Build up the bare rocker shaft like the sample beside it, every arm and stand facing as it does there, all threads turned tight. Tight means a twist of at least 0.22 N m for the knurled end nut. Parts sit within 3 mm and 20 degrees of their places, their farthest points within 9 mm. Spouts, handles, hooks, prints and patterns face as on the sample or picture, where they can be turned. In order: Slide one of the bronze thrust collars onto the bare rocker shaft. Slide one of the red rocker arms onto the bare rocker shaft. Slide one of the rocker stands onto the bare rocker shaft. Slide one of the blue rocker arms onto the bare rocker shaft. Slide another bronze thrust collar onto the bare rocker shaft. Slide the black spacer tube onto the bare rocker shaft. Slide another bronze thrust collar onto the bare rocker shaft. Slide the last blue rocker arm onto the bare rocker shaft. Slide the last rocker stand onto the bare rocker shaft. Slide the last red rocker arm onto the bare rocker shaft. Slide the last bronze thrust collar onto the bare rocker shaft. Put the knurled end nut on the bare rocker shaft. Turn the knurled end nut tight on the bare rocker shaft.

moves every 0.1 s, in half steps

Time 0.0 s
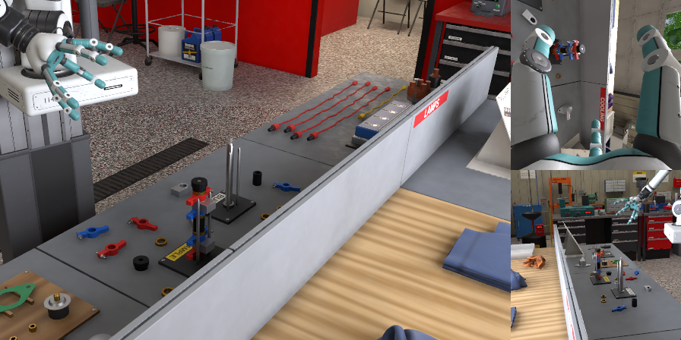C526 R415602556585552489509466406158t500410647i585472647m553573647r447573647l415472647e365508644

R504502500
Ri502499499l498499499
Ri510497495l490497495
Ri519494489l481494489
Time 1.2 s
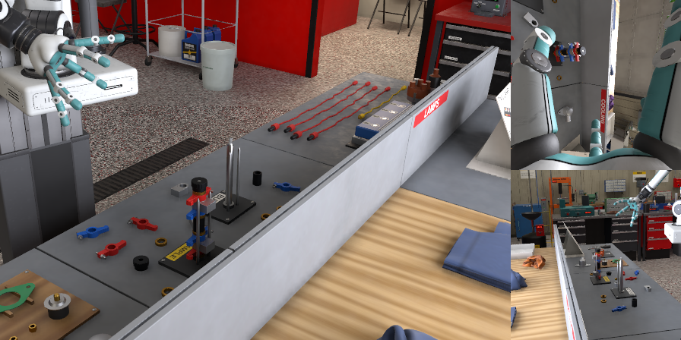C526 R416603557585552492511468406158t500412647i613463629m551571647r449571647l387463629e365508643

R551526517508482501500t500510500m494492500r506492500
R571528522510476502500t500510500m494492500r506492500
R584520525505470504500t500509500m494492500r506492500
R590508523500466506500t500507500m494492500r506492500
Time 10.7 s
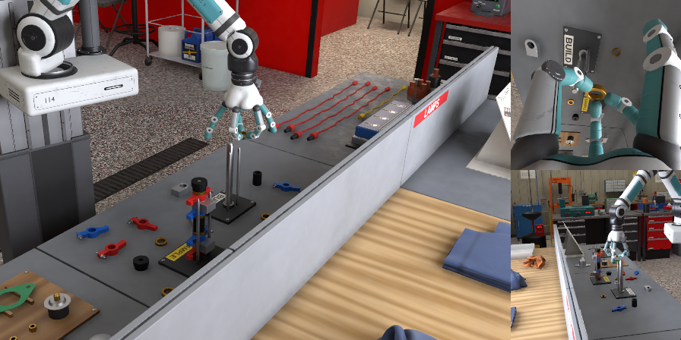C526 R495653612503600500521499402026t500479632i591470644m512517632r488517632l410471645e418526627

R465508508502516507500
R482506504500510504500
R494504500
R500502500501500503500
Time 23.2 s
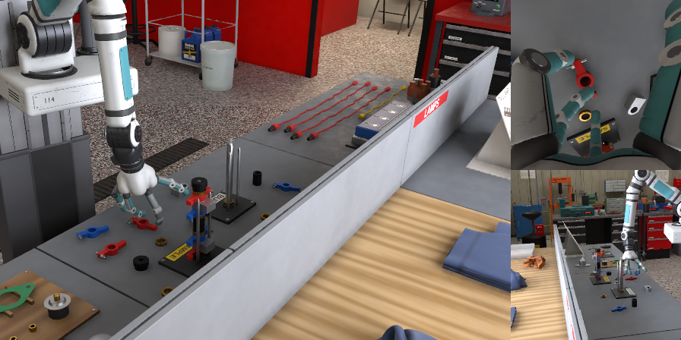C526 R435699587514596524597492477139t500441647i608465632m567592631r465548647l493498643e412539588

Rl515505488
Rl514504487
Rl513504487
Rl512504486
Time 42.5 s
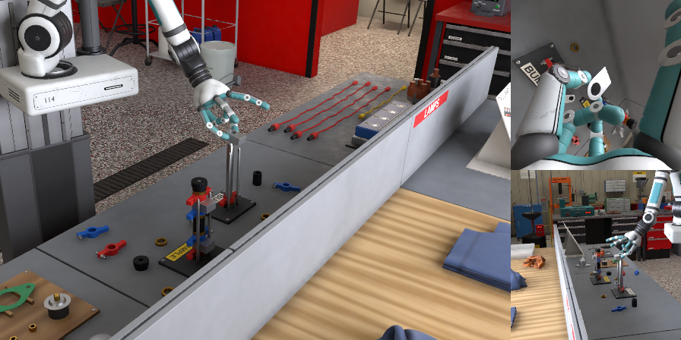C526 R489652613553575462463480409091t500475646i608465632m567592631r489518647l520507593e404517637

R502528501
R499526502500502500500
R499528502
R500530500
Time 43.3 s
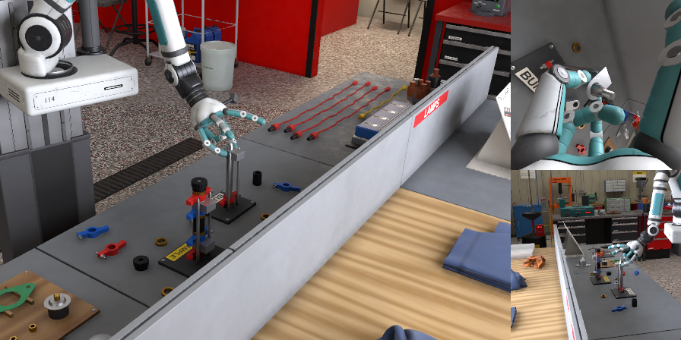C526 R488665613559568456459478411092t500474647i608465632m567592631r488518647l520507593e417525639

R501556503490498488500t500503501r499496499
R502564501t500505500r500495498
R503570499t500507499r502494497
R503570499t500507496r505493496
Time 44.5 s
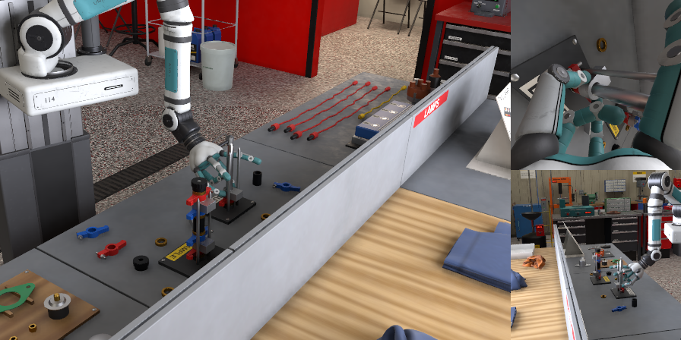C526 R488695613562564454459476412091t500474646i608465632m567592631r489518647l520507593e442554642

hold
hold
Rt500483500r495507499
hold
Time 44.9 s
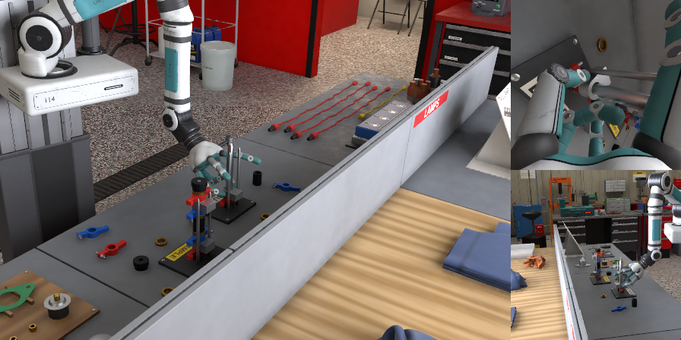C526 R488695614561564454459476412098t500468647i608465632m567592631r487520646l520507593e442554642

Rt500484498
R504502500t500479499r493509501
Rt500480500r492510502
Rt500486500r491510501
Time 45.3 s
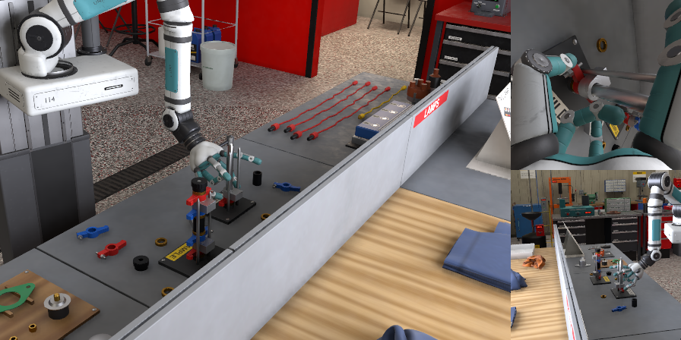C526 R488695613561564454459476412123t500443646i608465632m567592631r479530647l520507593e442554642

Rt500495500r491510500
Rr492510500
Rr492511500
Rr492511499
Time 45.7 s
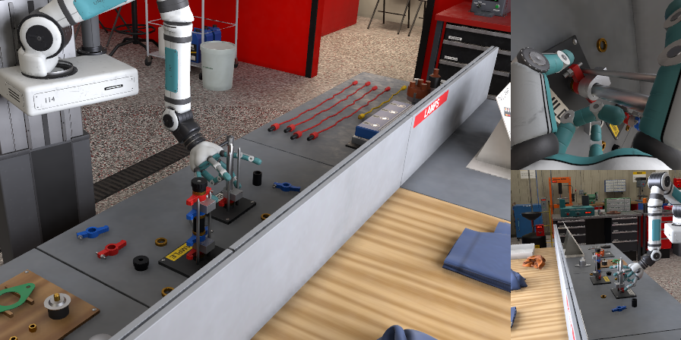C526 R488695613561564454459476412135t500440646i608465632m567592631r470542647l520507593e442554642

hold
hold
R491498507
R478494518
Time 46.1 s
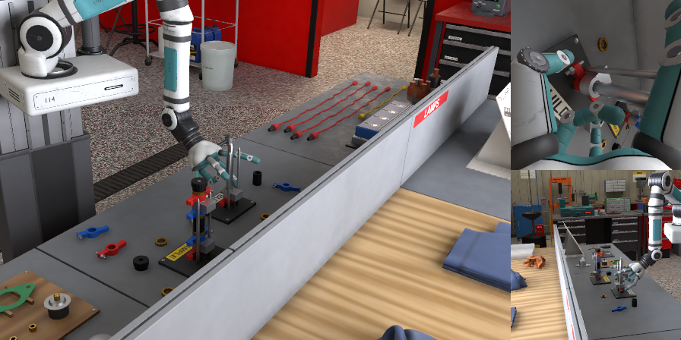C526 R486694615561564454459476412140t500440646i608465632m567592631r465548646l520507593e442553642

R469492527502496501500
R465494532503490503500
R457500539508476507500
R452506548516462508500
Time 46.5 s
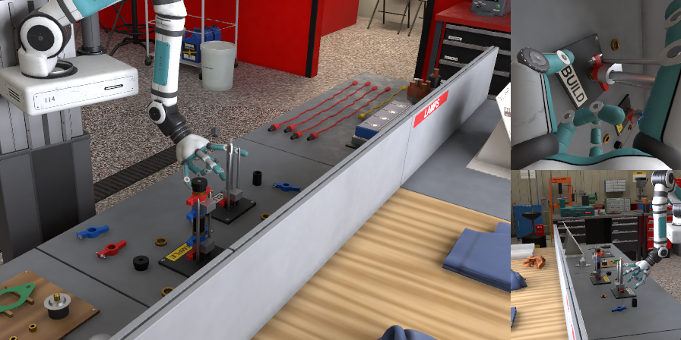C526 R477693623564568466472479406140t500440646i608465632m567592631r465548646l520507593e440550645

R452504554524456509500
R457500558529454509500
R466492562534454506500
R475484561535454503500
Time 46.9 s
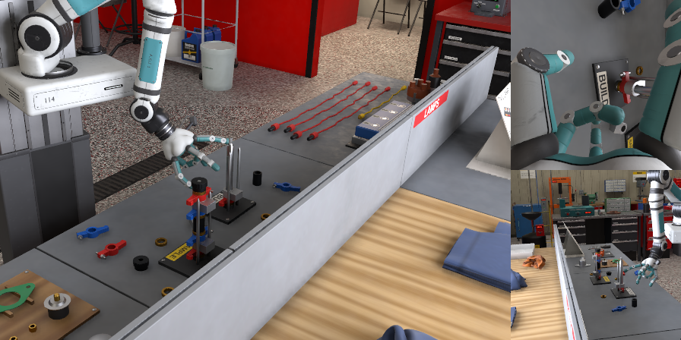C526 R468692637566575504506500400140t500440646i608465632m567592631r465548646l520507593e437545636

R490472556535454498500
R504464551534454496500
R521460540529452492500
R535458532524450488500
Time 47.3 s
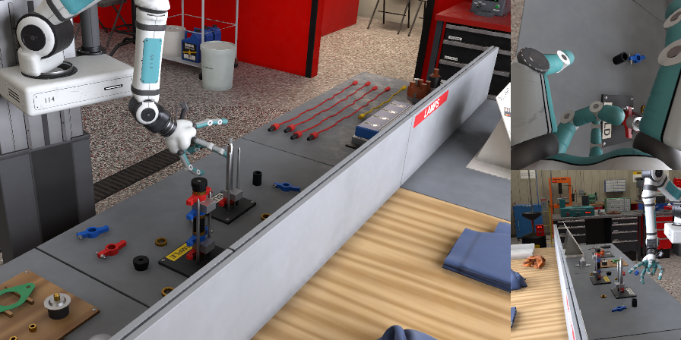C526 R469684649562566542540520410140t500440646i608465632m567592631r465548646l520507593e433541624

R543458523516446487500
R548462514509444486500
R551466506501444485500
R552470503495446485500
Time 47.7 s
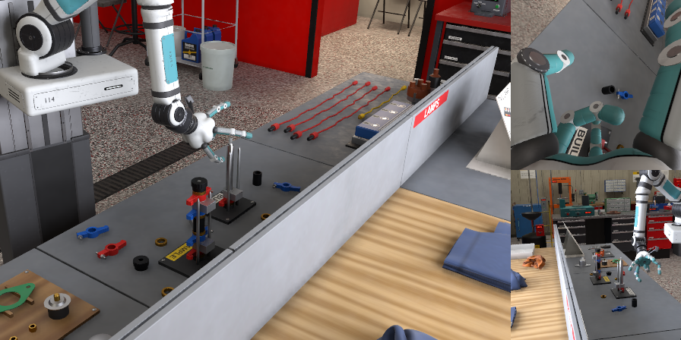C526 R479675652545559567574517435140t500440646i608465632m567592631r465548646l520507593e430540617

R556474500490448486500
R556476498486448486500
R558480498480448486500
R562484495478450485500
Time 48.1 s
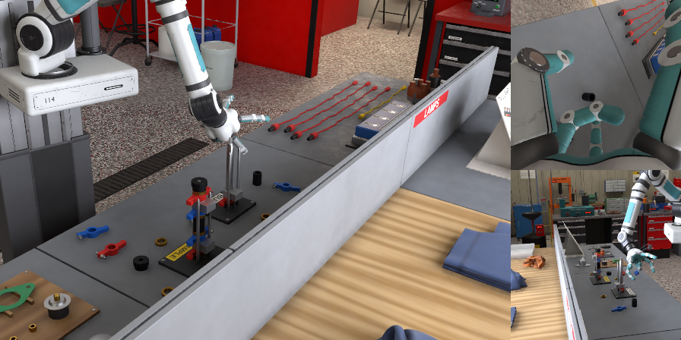C526 R490670652524564573595501468140t500440646i608465632m567592631r465548646l520507593e430540618

R569488492478458485500
R579492489478464485500
R589504484482478485500
R598520479490494486500
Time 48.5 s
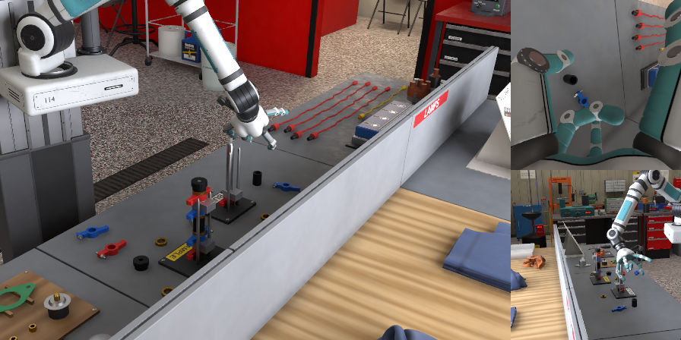C526 R507669649515572568599488491140t500440646i608465632m567592631r465548646l520507593e435545621

R596538477496500488500
R589554478500502489500
R577572484499502491500
R566584491498502493500
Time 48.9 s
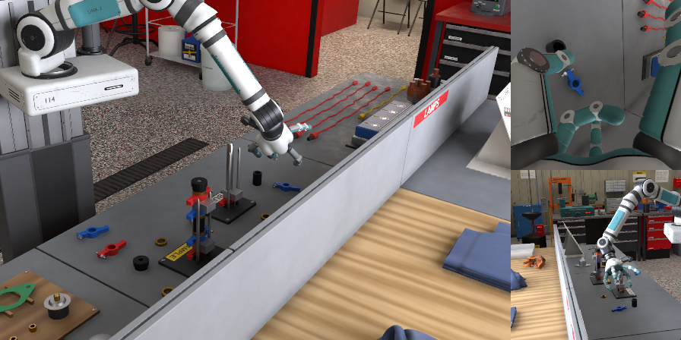C526 R526682645520572567598481491140t500440646i608465632m567592631r465548646l520507593e444561619

R549588499500500494500
R534582506
R520564510501500498500
R511544511
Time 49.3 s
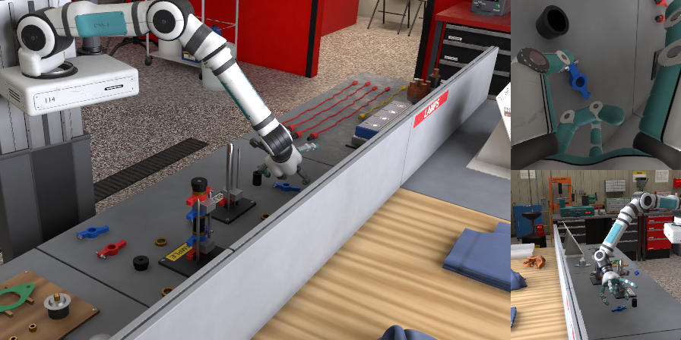C526 R532697646521571567597479492140t500440646i608465632m567592631r465548646l520507593e450579619

R506524507
R503510503500500500500
hold
hold
R504508506
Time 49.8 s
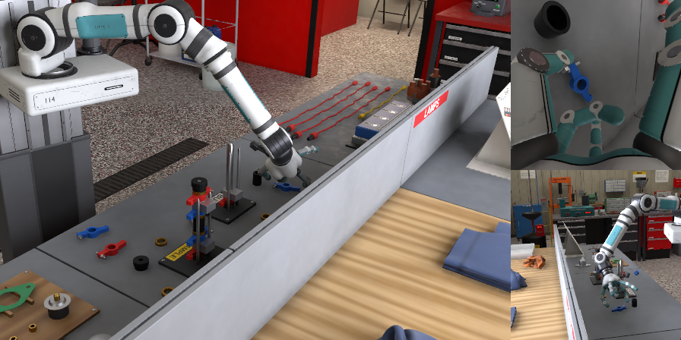C526 R532699647521571567597479492140t500440646i608465632m567592631r465548646l520507593e450582619

R507516511
R507524511
R504526506498502499500
R504522501
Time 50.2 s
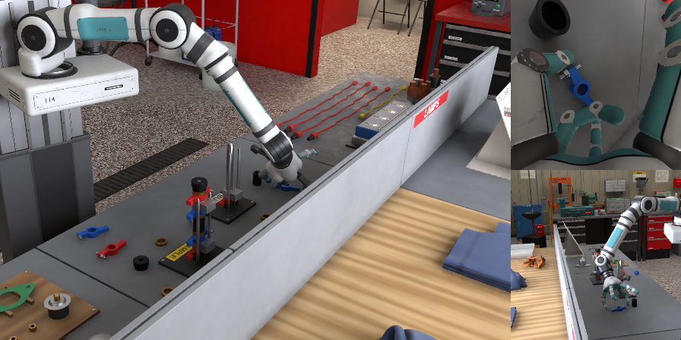C526 R533703649522571567597478492140t500440646i608465632m567592631r465548646l520507593e451585620

R504518501500500500500
hold
hold
R503502499
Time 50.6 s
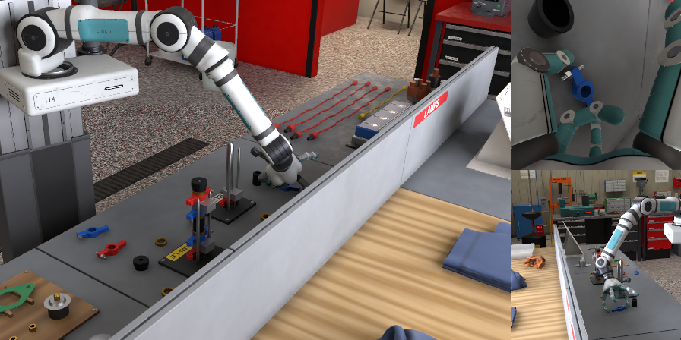C526 R533705649522571567597478492140t500440646i608465632m567592631r465548646l520507593e451587621

hold
Rt500510500r506491500
Rr508488500
Rt500508500r508489500
Rr505493500
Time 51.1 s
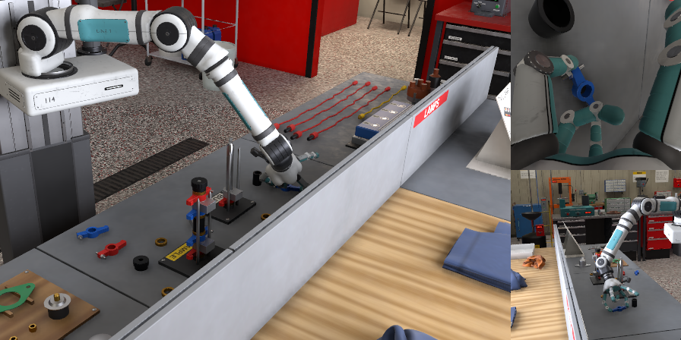C526 R533705649522571567597478492128t500448646i608465632m567592631r472540647l520507593e451587620

Rt500506500r507490500
Rt500509499r507489499
Rt500513499r507487499
Rt500515498r507484497
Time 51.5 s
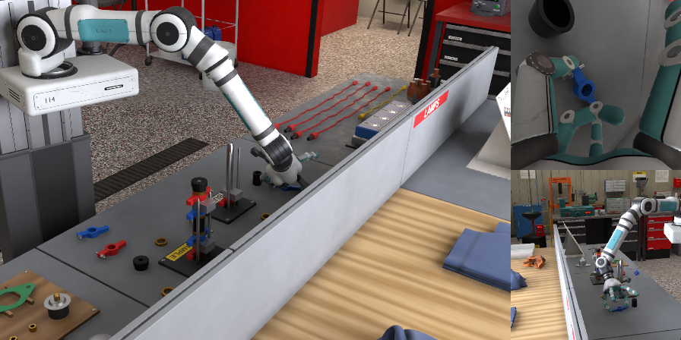C526 R533705649522571567597478492126t500450647i608465632m567592631r473540648l520507593e451587620

Rt500516497r507482495
Rt500516496r505481495
hold
hold
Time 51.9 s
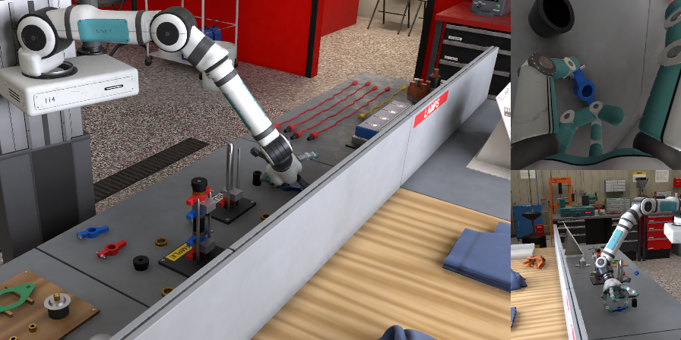C526 R533705649522571567597478492126t500451647i608465632m567592631r472540648l520507593e451587620

R503488499
R503470499
R503446499
R504428495501504498500
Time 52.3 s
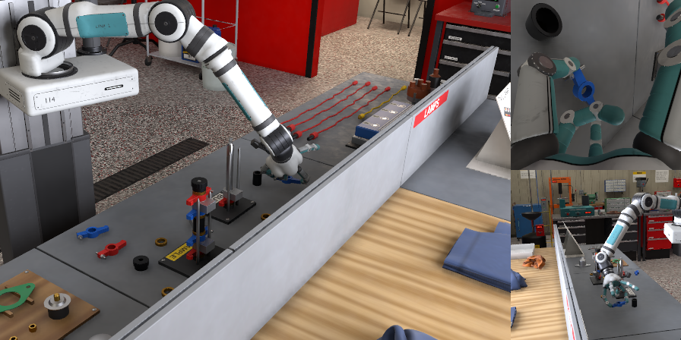C526 R533695649522571567597478491126t500451647i608465632m567592631r471540648l520507593e451580621

R502416490509518493500
R497414484519534490500
R492420482523546490500
R488426481521550489500
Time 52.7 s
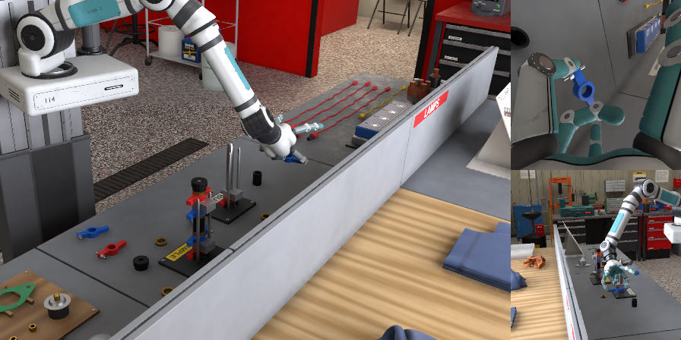C526 R532677645546560566589474462126t500451647i608465632m567592631r471540648l520507593e444562619

R482432478517552489500
R478436479512554492500
R474440477507554494500
R472442479502554494500
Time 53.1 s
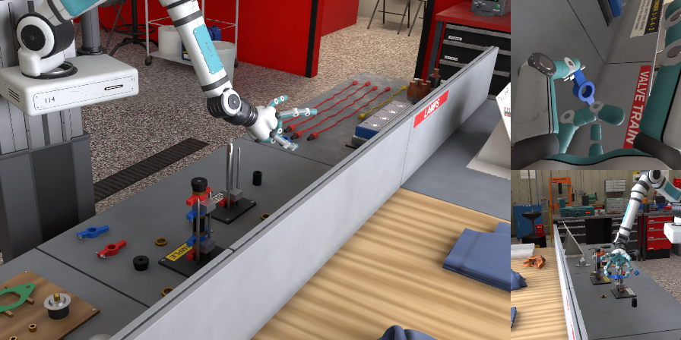C526 R527662640573552545564472428126t500451647i608465632m567592631r471540648l520507593e434543622

R470444478497552497500
R466448477494550498500
R465452474496550500500
R463456473495548502500
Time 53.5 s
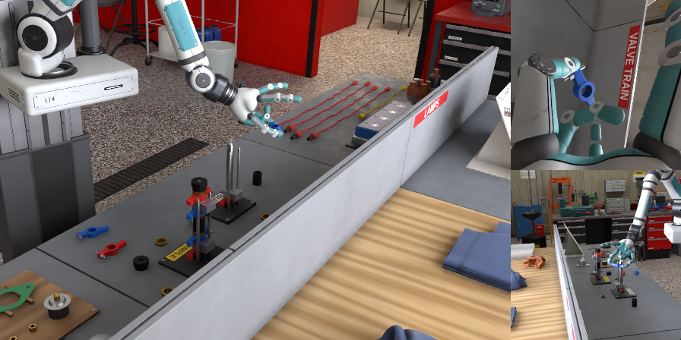C526 R519650634584552513533469411126t500451647i608465632m567592631r471540648l520507593e422529630

R461458473497546503500
R457462471498544506500
R454468468499544508500
R451476465505546510500
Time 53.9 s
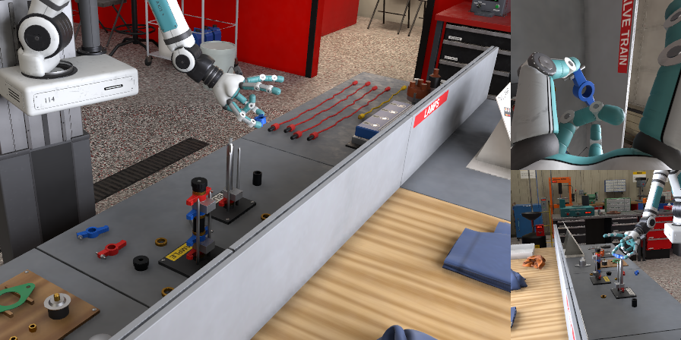C526 R507642626581556484503469405126t500451647i608465632m567592631r471540648l520507593e409520636

R447488459508546512500
R444500455510546514500
R447516454513544518500
R455528460513538516500
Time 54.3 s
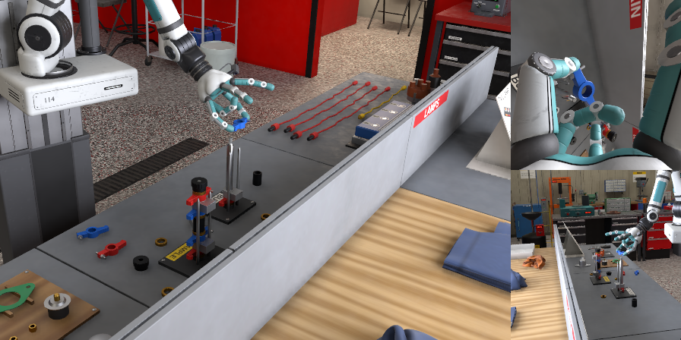C526 R494643616566567466475476406126t500451647i608465632m567592631r471540648l520507593e400515637

R471528470510528512500
R484520481507518509500
R497510490
R503504497
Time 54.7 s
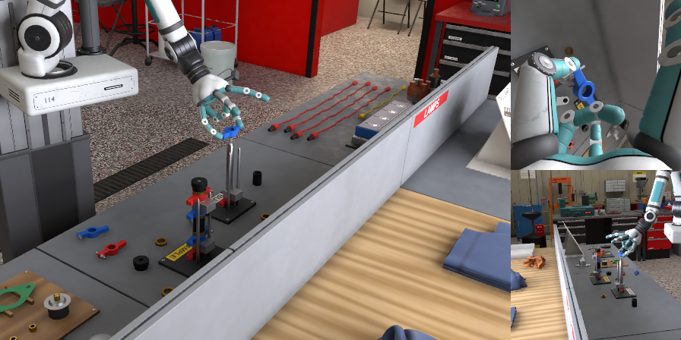C526 R490647613559572462466479408126t500451647i608465632m567592631r471540648l520507593e401516637

hold
hold
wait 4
R505508498
R506516496
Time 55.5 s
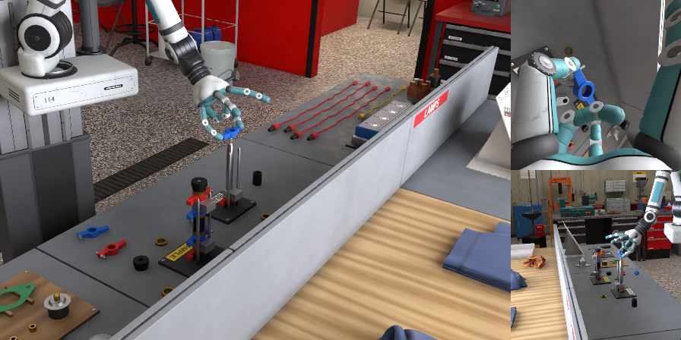C526 R490648612559571462466479408126t500451647i608465632m567592631r471540648l520507593e402516637

R504524495
R503526499
R504526501
R504526501
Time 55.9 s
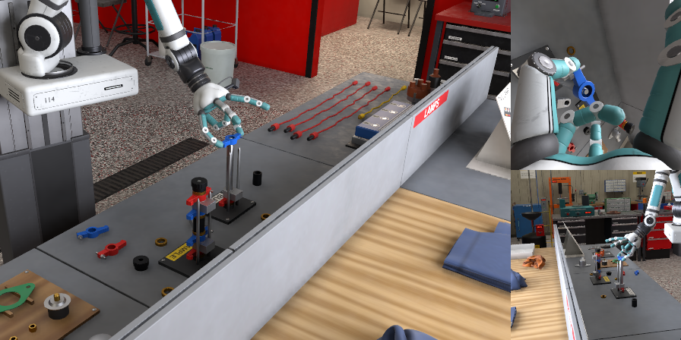C526 R490653612559571462466479408126t500451647i608465632m567592631r471540648l520507593e407518636

R502526501
R502528501
R502528501497500497500
R502528501494500493500
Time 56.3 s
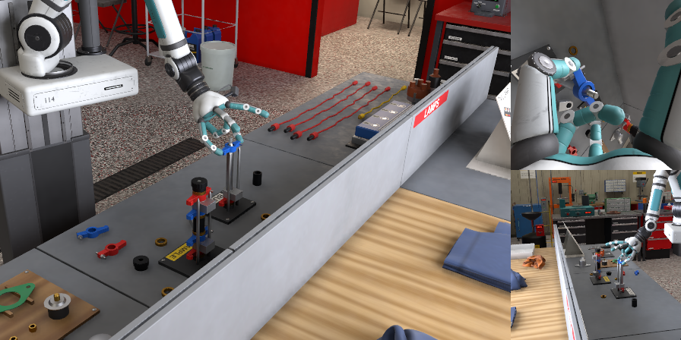C526 R490659612560570461466478409126t500452647i608465632m567592631r470540648l520507593e412522637

R499530502490500488500
R499534502489500483500
R501546503491500484500
R502556501493500489500
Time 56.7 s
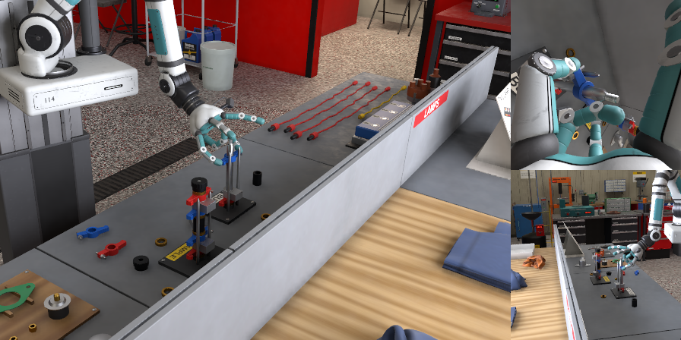C526 R490667612567560456463475410126t500452647i608465632m567592631r470540648l520507593e423529639

R502560501
R502562501
R504564500
R503562499
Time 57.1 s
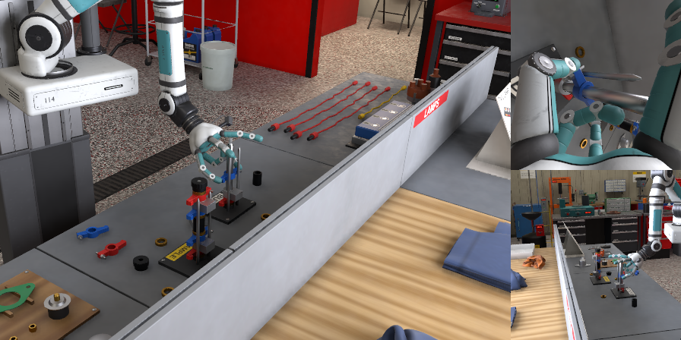C526 R490680612567559455463475411126t500452647i608465632m567592631r470540648l520507593e434541640

R503548499
R502534501
R503524499
R504518500
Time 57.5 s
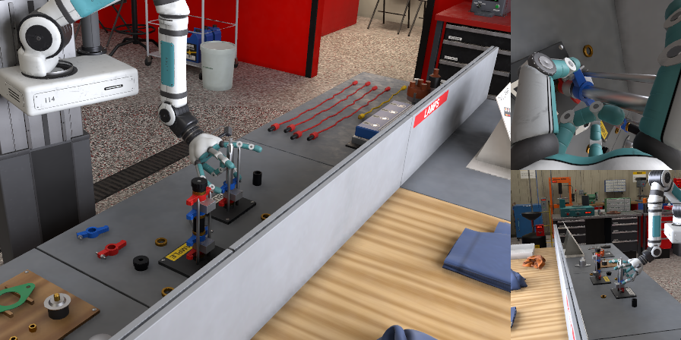C526 R489687612567559455463475411126t500452647i608465632m567592631r470540648l520507593e440549640

R504510500
hold
R502502501
hold
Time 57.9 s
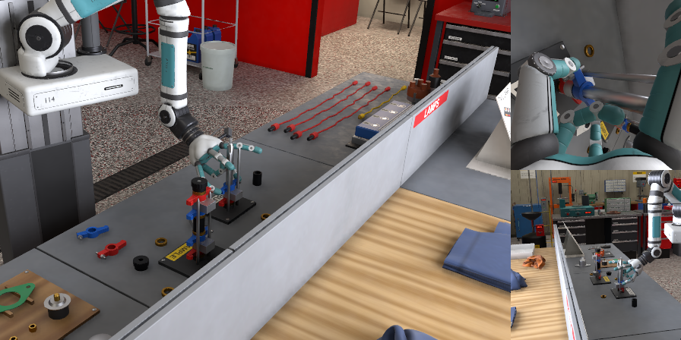C526 R489688612567559455463475411126t500452647i608465632m567592631r470540648l520507593e440550640

hold
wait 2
R503504499
hold
hold
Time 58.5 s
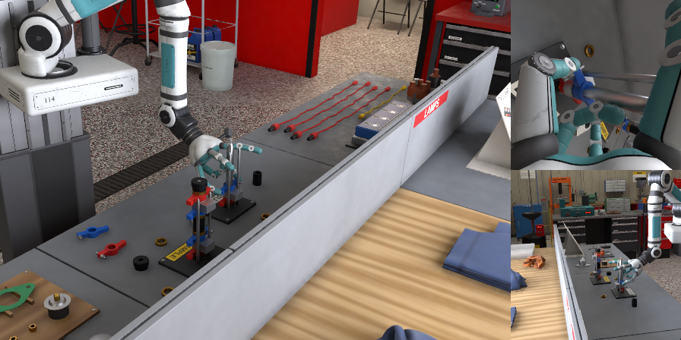C526 R489688612567559455463475411126t500452647i608465632m567592631r470540648l520507593e440550640

hold
Rt500481499r492511500
Rt500473497r490514499
Rt500471497r489515499
Rt500492499r496507499
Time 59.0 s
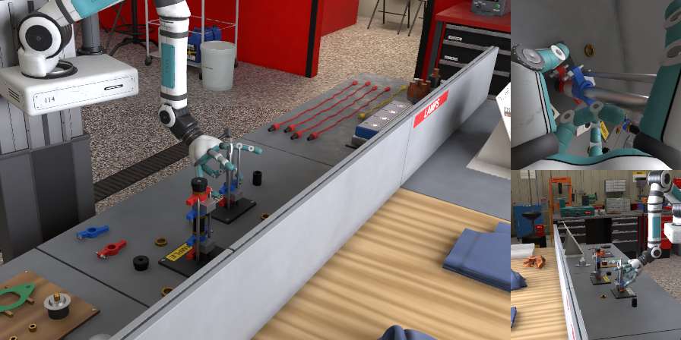C526 R489688612567559455463475411151t500428645i608465632m567592631r462551648l520507593e440550640

Rt500509501r502498499
Rt500515502r504495499
Rt500511501
hold
